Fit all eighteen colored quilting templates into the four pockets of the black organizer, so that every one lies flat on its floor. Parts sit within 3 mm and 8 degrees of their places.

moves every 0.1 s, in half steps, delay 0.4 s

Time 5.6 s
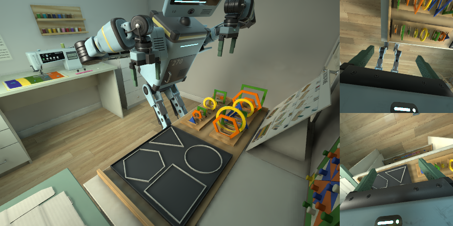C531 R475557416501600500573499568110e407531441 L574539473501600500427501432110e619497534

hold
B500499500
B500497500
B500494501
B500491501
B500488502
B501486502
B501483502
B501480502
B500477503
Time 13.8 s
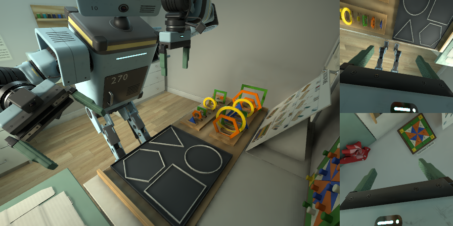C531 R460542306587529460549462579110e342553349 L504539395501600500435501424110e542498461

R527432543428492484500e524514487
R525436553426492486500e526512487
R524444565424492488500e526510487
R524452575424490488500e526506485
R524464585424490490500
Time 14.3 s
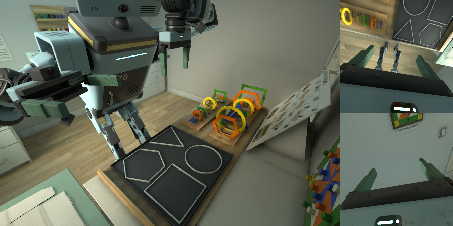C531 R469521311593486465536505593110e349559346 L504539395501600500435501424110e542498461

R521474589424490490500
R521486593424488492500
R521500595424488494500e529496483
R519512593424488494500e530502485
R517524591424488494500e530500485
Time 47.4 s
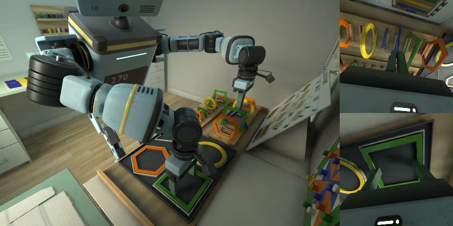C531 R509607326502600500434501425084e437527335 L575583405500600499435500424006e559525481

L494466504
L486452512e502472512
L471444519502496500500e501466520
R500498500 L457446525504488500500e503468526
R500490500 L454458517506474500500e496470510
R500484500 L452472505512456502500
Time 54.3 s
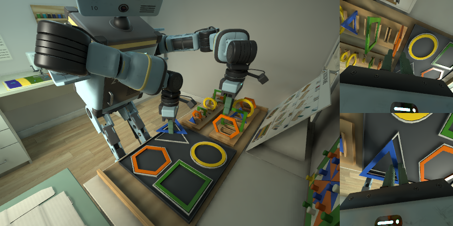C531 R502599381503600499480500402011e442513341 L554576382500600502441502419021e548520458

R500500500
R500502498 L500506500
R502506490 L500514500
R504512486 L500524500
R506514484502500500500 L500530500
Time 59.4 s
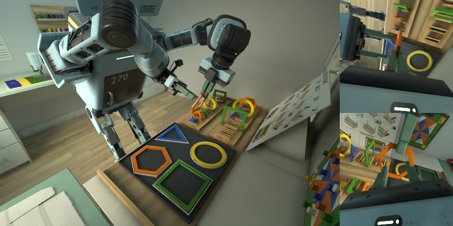C531 R527567395571534438456453424046e466501374 L531562391474594523571535439005e544512456

R520510485
R518508487
R512506490502500500516
hold
R500502498
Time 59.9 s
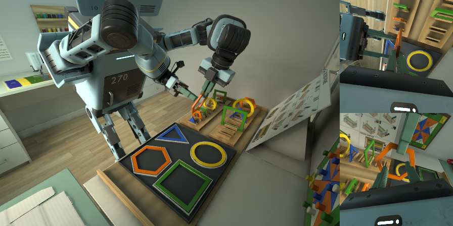C531 R529568394571534438456453424046e466502373 L531562391474594523571535439005e544512456

hold
hold
L500500500500500500515
hold
hold
hold
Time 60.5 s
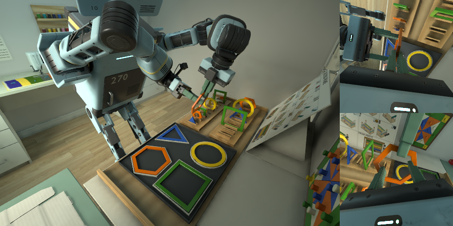C531 R531570392571534438456454423058e466503372 L531562391474594523571534439005e544512456

R500502500 L502498500
R496506498502500502500 L504490498500502500500
R488514492506500506500 L510484496498506500500
R471524479512500514500 L522486499494520500500
R455534465519500523500e464494447 L536494503490536500500
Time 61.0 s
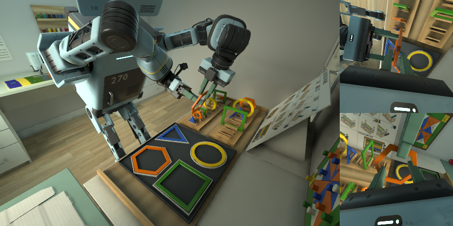C531 R531570392571534438456454423058e466503372 L531562391474594523571534439020e544512456

R441540452527500531500e442488426 L548510507488554500500
R432542444531500537500e424488414 L556524510484566498500
R428542440533500539500e414494414 L558532512482570497500
R428542442535500539500e410498421 L558530512482570497500
R428542442535500539500 L558532512482572497500
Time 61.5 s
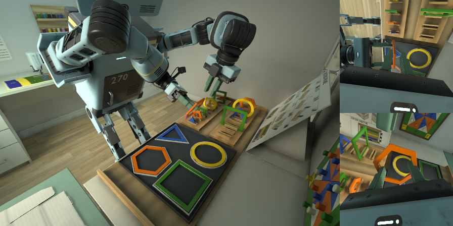C531 R524576386566550443462457418058e462503365 L537560391478595522558531424020e544511456

R428538442533500539500 L556532512482572499500
R426538442533500539500 L556532512482572499500
R426536444533500539500 L556530512482570497500
R428536444533500539500e427542458 L554530510484568498500e521514535
R433536448531500537500e439548464 L548526507486562498500e517512531
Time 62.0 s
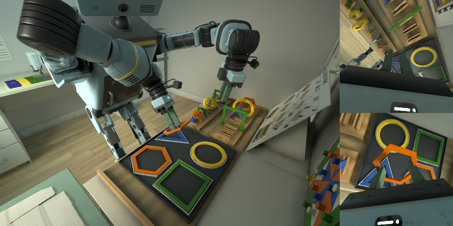C531 R505588370541584465475474407058e439502343 L553568394493599515498515401020e549515462

R443538458525500531500 L536520505490546500500e511514524
R459536471517498523500 L522512505492528500500e510512516
R478528485 L510504502496514500500e504504506
R492520496502500504500 Le500500502
R500508498
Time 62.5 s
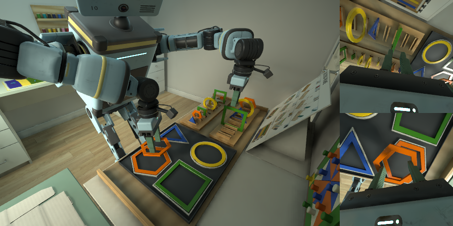C531 R486598355509599494480496402058e418510331 L567576397500600502441502419020e555520472

hold
hold
hold
R504504494 L500510500
R508510488 L502520500
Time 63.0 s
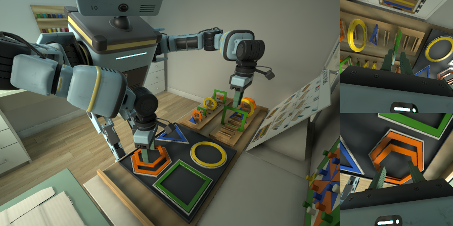C531 R481604352502600499481500402058e416514329 L568577397500600500434500425020e556521474

R506512492 L502528500
R504508498 L502530500
R500508500 L500526500
R500510500 L500520500500500500480
R500510500 L500510500
R500506500
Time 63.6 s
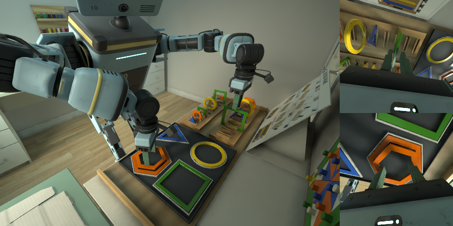C531 R482605350502600499481500402058e417516329 L569580397500600500434500425020e556523473

R500502500
hold
hold
hold
hold
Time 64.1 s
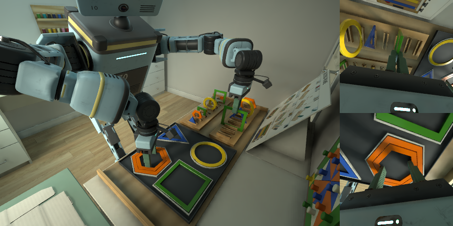C531 R483607350502600499481500402058e417517329 L569585397500600500434500425006e556526473

R500500500500500500490 L500494500
L498484500500498500500
L494468498502494500500
R500498500 L490456498504486500500e492468492
R500492500 L476454495508470502500e488466486
R500484500 L462460495512454500500
R500484502 L450474495516442500500
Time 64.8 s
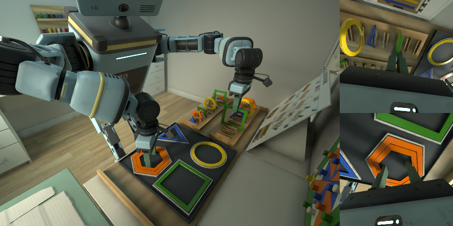C531 R483607350502600499481500402048e417517329 L569582397500600500435500424005e556525474

R508478504498502496500 L446472490516436500500
R517474521494506488500 L446480492516434502500
R531462535489510476497 L444480492516434502500
R546456553483514465500 L442480492516432502500e481484473
R556452564479516457500 L442480492518432501500e479480473
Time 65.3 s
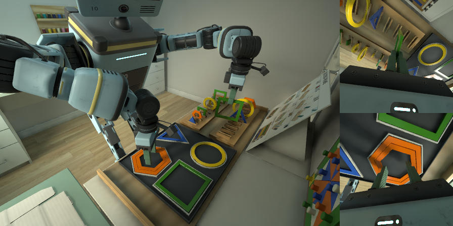C531 R483604351502600499481500402048e416516329 L559572396498600510468508406005e553518469

R560452570479518455500 L444480492518432501500
R560452570479520453500 L444482490516434502500
R562450570479520453500e579486538 L446480488514436502500
R560448568479518453500e591486553 L450482491514442500500
R560446568479518453500 L462486495512456500500
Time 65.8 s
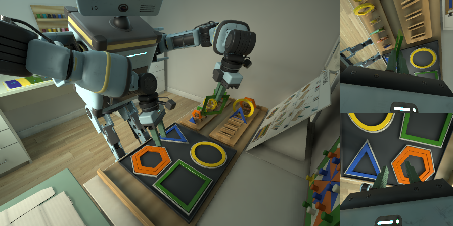C531 R494593363529594483468493405045e420509332 L544567394487597521529524407005e548514461

R558446568479520453500 L476490495508472500500
R558446568477520453500e604506585 L490496498502486502500
R556446566477518453500e597502599
R552456554481516459500e577496596 L502500502500500500500
R549468537485514468500e557486590
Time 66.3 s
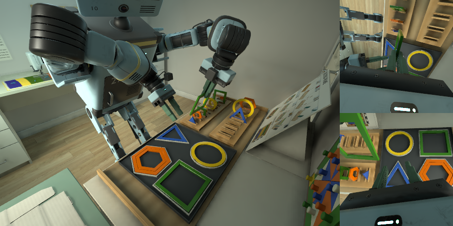C531 R510579382560569459449493414045e442506343 L532562392475594523569534436005e545513457

R538484515491508480500e532488559
R526494499494504490500e513496524
R512502494e504504504
R504502496
hold
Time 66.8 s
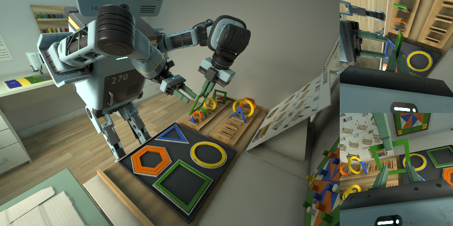C531 R524567396571536439435500424045e464505368 L531562392474594523571534439005e545513457

hold
R506504496
R514508490502500500500
R518510485
R521508483
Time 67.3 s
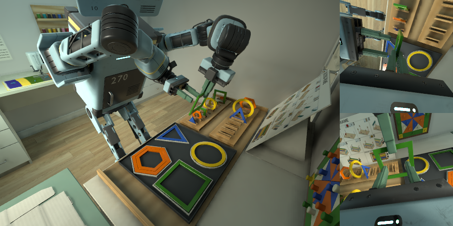C531 R527567395571533438434500425045e466505371 L531562392474594522571534439005e545513457

R516506486
R510504492500500500517
R504504498
hold
R500502500
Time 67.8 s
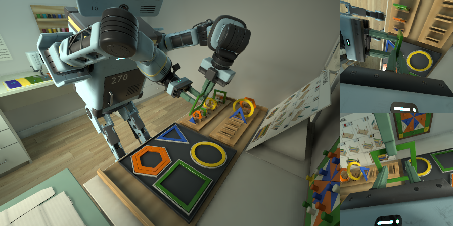C531 R531569392571534438434501425045e466507369 L531562392474594522571534439005e545513457

hold
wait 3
L500498500500500500515
hold
hold
hold
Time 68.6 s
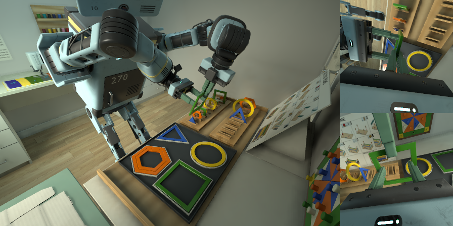C531 R532570392571534438434501425058e466507369 L531562392474594522571534439005e545513457

R498502498502500502500 L502496498
R496508494504500504500 L506488498500502500500
R491520478508500508500e487498480 L520484503498512500500
R483532456515500518500 L540488513494526500500
R476538431523500529500 L561502528488544500500e519498527
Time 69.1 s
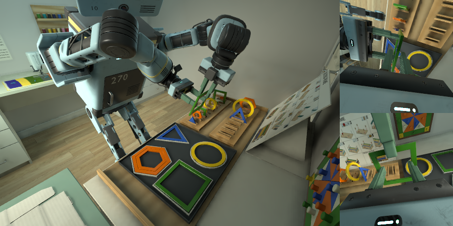C531 R532570392571534438434501425058e466507369 L531562392474594522571534439020e545512457

R472542417531500535500 L579518540484560500500e529500541
R471542411533500537500 L589530547484568500500
R471540409533500537500 L591532549482570497500
R471540409533500539500e428504442 L591532549482572497500
R471540411533500539500e437508454 L589530549482572499500
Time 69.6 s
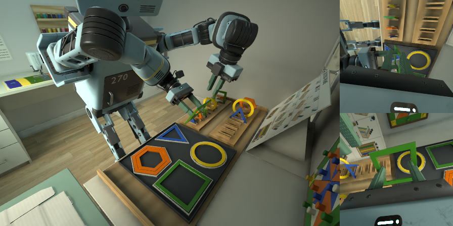C531 R527577380564554445434500425058e459507359 L542560395480595522554530421020e546512459

R471536411533500537500e447514462 L589532549482572499500
R469538411533500537500 L589532547482570497500
R469536411531498537500 L585530544484570498500
R468536413531498539500 L581530544484568498500
R470536423529498535500 L569524538486556500500e511512548
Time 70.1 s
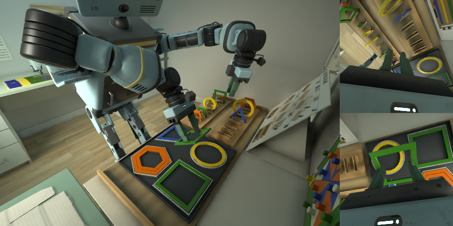C531 R519589355539586467434501425058e439508341 L566569408493599514493514401020e555516475

R476538439523498527500 L547516525490538500500e507508526
R485534460515500518500 L526508513494522498500
R493528480508500510500 L510504506498510498500
R498514494
hold
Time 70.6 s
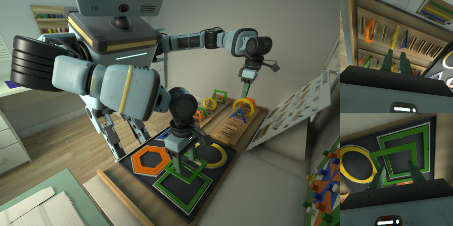C531 R511599333508600495434501425058e434518335 L587576419499600502440501420020e561522491

hold
hold
R500502494 L500510498
R500504490 L500520498
R500508488 L500528500
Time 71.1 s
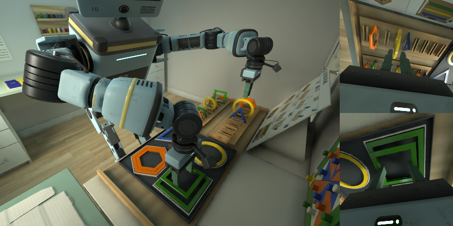C531 R509604329502600500434501425058e436525335 L589577420500600500434500425020e561522493

R500506490 L500530500
R500506494 L500526500
R500506498 L500520500500500500480
R500508500 L500510500
R500510500
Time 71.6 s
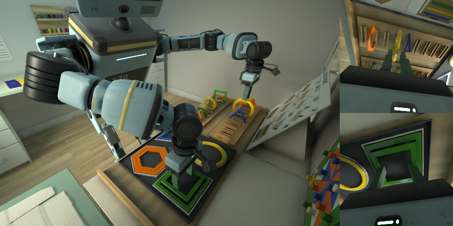C531 R509605327502600500434501425058e436525335 L589581420500600500434500425020e561524492

R500510500
R500506500
hold
hold
hold
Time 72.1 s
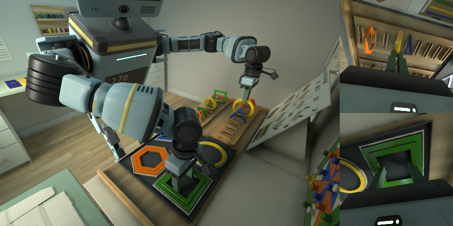C531 R509607326502600500434501425058e436527335 L589585420500600500434500425006e561526492

R500500500500500500490
hold
hold
R502500502
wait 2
R500498500
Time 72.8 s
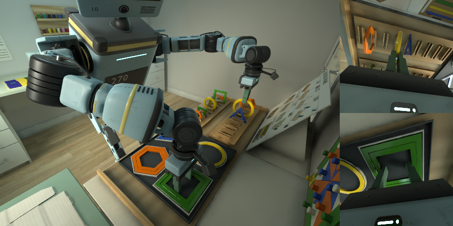C531 R509607326501600500434501425048e437527335 L589585420500600500434500425006e561526492

R500490500 L500494500
R500484500 L498484500
R498482502 L492468506
R496482508496500496500 L482458515
R493472526490502488500 L461462523502494500500e501476532
R489462546483502481500 L445474526504484502500e501480532
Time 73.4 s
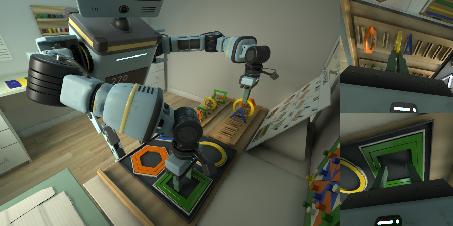C531 R509606326502600500434501425048e437527335 L589584420500600500434500425006e561526492

R484458564477500475500 L440480510508468502500e500480508
R482460576475498469500 L442486490512452502500
R480460583473500465500 L441486474516442500500
R479456587471500465500e488448510 L441482464516436500500
R487454590471500467500 L441482462516432502500
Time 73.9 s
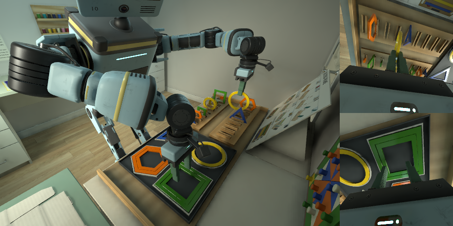C531 R508599332510599492434501425048e431519333 L581576424500600501439501421006e561521499

R499454590471500467496 L441484462516430502500
R517458589473500467500e563482536 L439486462518430503500
R536458587475500467500e585486550 L439482460518430501500
R544458587475500469500e598490567 L439482460518432501500
R547458589475500471500e600492577 L439484460516432502500
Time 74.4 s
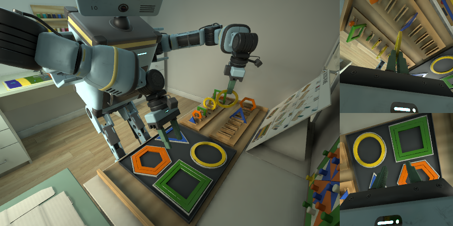C531 R504587354538586467434500425048e426506335 L565571418495599513488513402006e559517488

R547458589475500471500e597498589 L439484458514436502500
R548458587475500471500e589502595 L437482452514444500500
R546464575477500473500e575508592 L438482444510460500500
R546472557479500475500e558510578 L440484438504478500500
R539486531486500484500e535508551 L453488449502492500500
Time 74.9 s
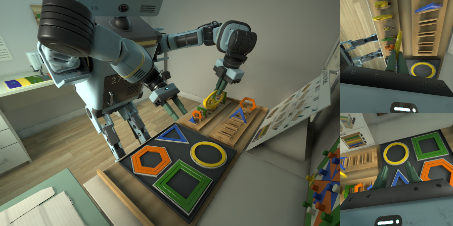C531 R513576378560561448434501425044e448502350 L549567408481596522548529417006e554515473

R528496509494500492500 L469492465500498500500
R514500496 L485496482
hold
hold
hold
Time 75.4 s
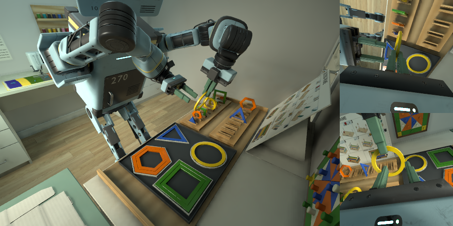C531 R525567396571535438434501425044e466504371 L533563394474594523571535439006e546513459

R506504494
R514508490
R518510485
R520510485498500502500
R516508486
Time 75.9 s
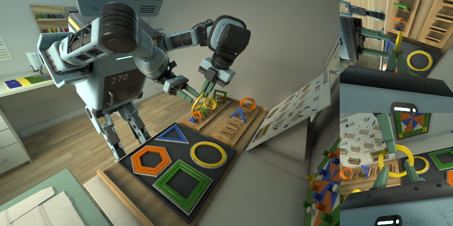C531 R527567395571534438434501425044e466504371 L531562391474594522571534439006e545513457

R510504492500500500516
R502502496
hold
L500498500
R500502500
